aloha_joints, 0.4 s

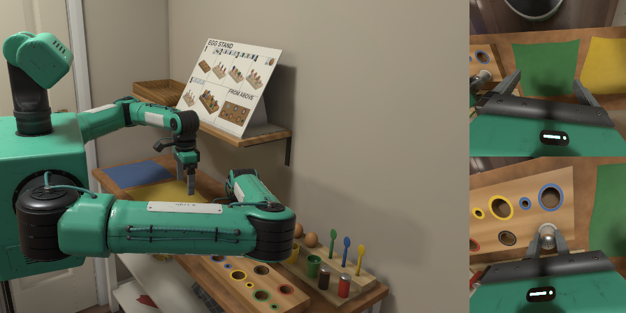R joints 87 22 -98 97 -94 81 -117, 559 -31 63, -1 0 -100, -22 98 0, 29. L joints 87 51 -80 125 92 -97 75, 460 200 178, 0 0 -100, 0 100 0, 110. Torso joints 594. Base. Camera 116 -977 741, 38 86 -35, 92 -39 3
[1.512, 0.885, -1.399, 2.186, 1.612, -1.695, 1.301, 1.00, 1.522, 0.382, -1.716, 1.700, -1.636, 1.416, -2.040, 0.26, 0.594, 0.000, 0.000, 0.000]

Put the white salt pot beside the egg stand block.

[1.512, 0.886, -1.399, 2.187, 1.612, -1.695, 1.301, 1.00, 1.514, 0.381, -1.721, 1.697, -1.645, 1.408, -2.040, 0.20, 0.594, 0.000, 0.000, 0.000]
